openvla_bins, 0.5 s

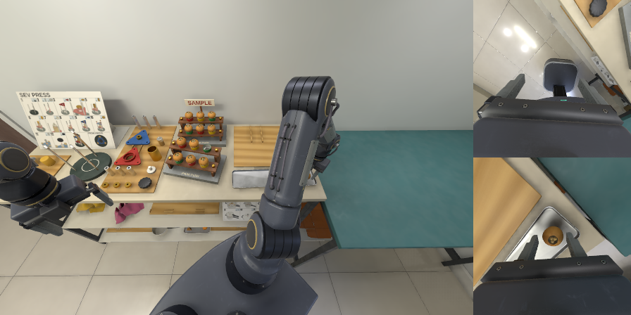R 332 73 782, 0 64 77, 74 52 -43, 57. L -407 155 441, 0 64 77, 75 -50 42, 110. Base. Head -41 50. Camera 687, 0 -64 -77

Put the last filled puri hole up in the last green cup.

128 134 135 128 128 128 125 128 128 128 128 128 128 255 128 128 128 128 128
